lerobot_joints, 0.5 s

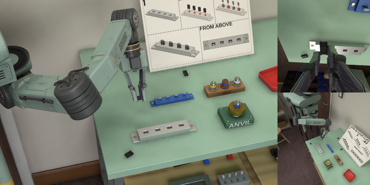R joints 77 114 -77 125 -76 108 -32, 572 -161 115, -7 -43 -90, 98 -18 0, 14. Torso joints 570. Base. Camera 86 -1140 1121, 33 66 -67, 88 -47 -3
{"j1.pos": 77.2, "j2.pos": 114.5, "j3.pos": -77.0, "j4.pos": 124.6, "j5.pos": -76.3, "j6.pos": 108.1, "j7.pos": -32.3, "grip.pos": 11, "t1.pos": 569.8, "forward.pos": 0.0, "left.pos": 0.0, "turn_left.pos": 0.0}

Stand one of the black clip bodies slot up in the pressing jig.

{"j1.pos": 84.6, "j2.pos": 112.9, "j3.pos": -86.7, "j4.pos": 126.7, "j5.pos": -91.9, "j6.pos": 110.7, "j7.pos": -36.4, "grip.pos": 9, "t1.pos": 569.1, "forward.pos": 0.1, "left.pos": 0.0, "turn_left.pos": 0.0}
